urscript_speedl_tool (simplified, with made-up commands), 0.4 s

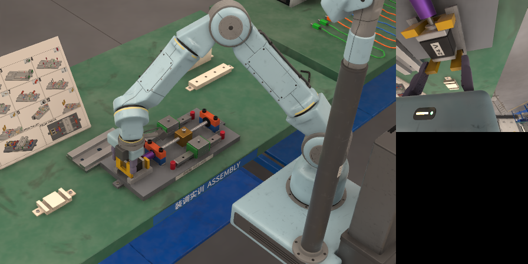R -127 1148 1242, -1 100 0, 71 1 -71, 63. Base. Camera 1217, 3 63 77, 100 -4 0

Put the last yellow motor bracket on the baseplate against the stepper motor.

speedl(in_tool([-0.002, 0.002, 0.001, -0.02, 0.01, 0.00]), a=5)
rq_move(66)
set_base([0.000, 0.000, 0.000])
